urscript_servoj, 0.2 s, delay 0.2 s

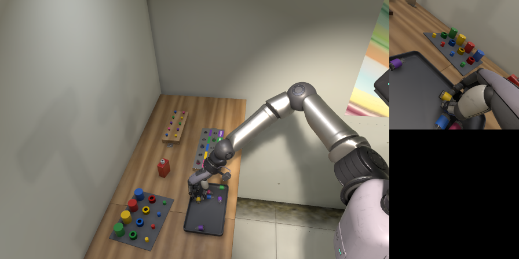R joints 120 62 33 104 -77 -16 24, 514 -201 16, -6 33 -94, 98 19 0, 4, tips 13 27 104, 13 51 105, 6 37 59, -8 34 53. Torso joints 757. Base. Camera 360 412 889, 18 -73 -66, -98 -18 -6
servoj([2.0918, 1.0847, 0.5718, 1.8132, -1.3458, -0.2877, 0.4129])
rq_move(243)
set_thumb([0.013, 0.027, 0.104])
set_index([0.013, 0.051, 0.105])
set_middle([0.006, 0.037, 0.059])
set_ring([-0.008, 0.034, 0.053])
set_torso([0.757])
set_base([0.000, 0.000, 0.0000])

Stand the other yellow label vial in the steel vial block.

servoj([2.1111, 1.0975, 0.5818, 1.8220, -1.3468, -0.3152, 0.4147])
rq_move(254)
set_thumb([0.013, 0.031, 0.103])
set_index([0.013, 0.047, 0.104])
set_middle([0.006, 0.037, 0.057])
set_ring([-0.008, 0.035, 0.050])
